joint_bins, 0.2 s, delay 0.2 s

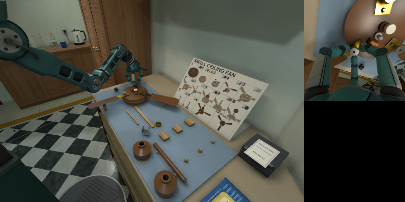R joints 2 38 80 -19 -82 -153, 623 -50 93, -1 0 -100, -85 52 1, 28, tips 0 -23 152, 19 11 151, -19 11 151. Torso joints 701. Base. Camera -99 -572 566, 72 39 -58, 46 -89 -2

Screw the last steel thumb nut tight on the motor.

128 128 128 129 128 127 55 128 127 128 128 128 128 128 128 128 128 128 128 128
